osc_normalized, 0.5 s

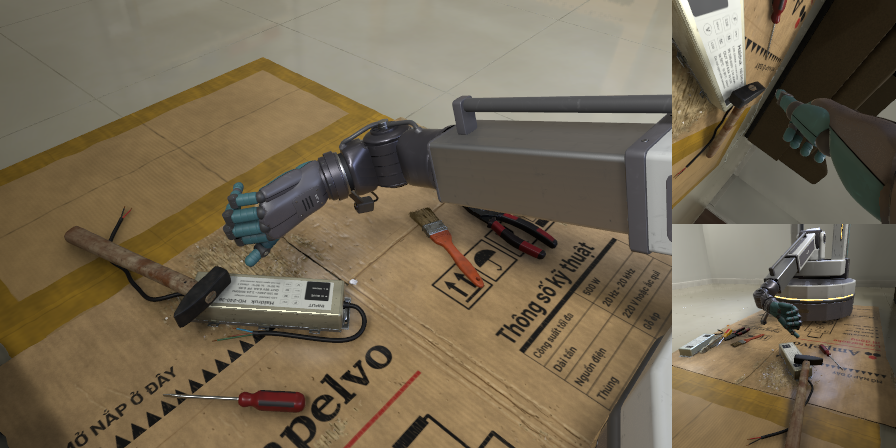R 809 138 173, 91 35 -20, -38 92 -13, 0, tips 64 96 80, 22 55 96, 5 55 101, -12 51 96, -29 48 85. Camera 325 434 655, 51 -53 -68, -72 -69 0

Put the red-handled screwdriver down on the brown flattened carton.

[-0.050, 0.061, 0.037, 0.000, 0.000, 0.000, 1.00, -0.009, -0.002, -0.001, 0.002, -0.042, -0.042, -0.001, -0.041, -0.049, 0.001, -0.042, -0.045, 0.002, -0.036, -0.035]
